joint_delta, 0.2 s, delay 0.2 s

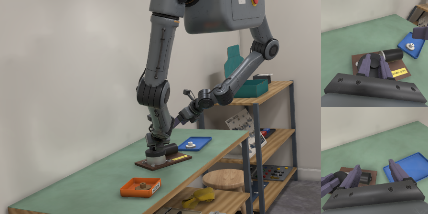R joints 1 45 -64 97 41 -32 -133, 422 -267 146, 81 -5 -58, -5 -100 0, 80. L joints 14 9 -71 63 15 -9 -152, 436 -95 88, 64 -56 -52, -66 -75 0, 26. Torso joints 678. Base. Camera -770 1451 614, 59 -79 -18, -81 -58 -10

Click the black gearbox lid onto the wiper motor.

R500502500502500500500500 L502484498463502519503474 B500500500
